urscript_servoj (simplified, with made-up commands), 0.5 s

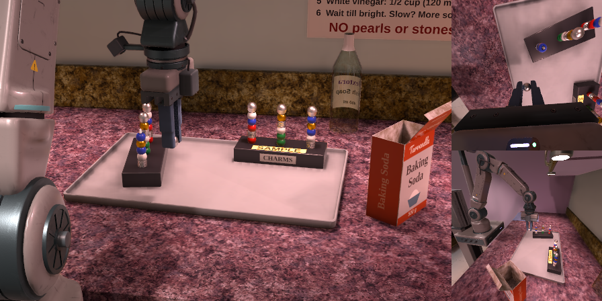R joints -2 21 -12 110 5 50 -93, 515 -60 108, 0 -1 -100, 99 -15 0, 16. Torso joints 543. Base. Camera -440 -298 494, 91 14 -39, 15 -99 -1
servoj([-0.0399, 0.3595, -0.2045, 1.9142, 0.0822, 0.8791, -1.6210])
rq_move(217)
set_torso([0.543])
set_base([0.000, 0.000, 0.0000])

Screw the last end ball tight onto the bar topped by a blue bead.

servoj([0.0527, 0.3817, 0.0349, 1.7788, -0.0180, 0.9845, -2.4181])
rq_move(231)
set_base([0.000, 0.000, -0.0003])
